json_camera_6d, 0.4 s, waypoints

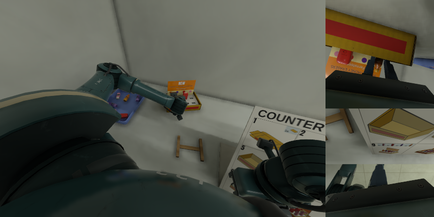R 211 234 292, 0 73 69, 99 11 -12, 0. L 51 -64 661, -8 -26 96, -99 10 -5, 26. Base. Head 42 44. Camera 462, 0 -72 -69
{"right": {"position": [0.211, 0.234, 0.292], "rotation": [0.164, -0.676, 0.718, 0.986, 0.113, -0.118], "gripper": 0.000}, "left": {"position": [0.051, -0.064, 0.661], "rotation": [0.084, 0.960, 0.267, -0.993, 0.101, -0.054], "gripper": 0.026}, "base": [0.000, 0.000, 0.000], "head": [0.731, 0.761]}

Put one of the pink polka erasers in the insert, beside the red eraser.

{"right": {"position": [0.211, 0.234, 0.293], "rotation": [0.162, -0.675, 0.720, 0.987, 0.107, -0.122], "gripper": 0.000}, "left": {"position": [0.053, -0.064, 0.652], "rotation": [0.081, 0.960, 0.268, -0.994, 0.099, -0.055], "gripper": 0.035}, "base": [0.000, 0.000, -0.001], "head": [0.729, 0.762]}
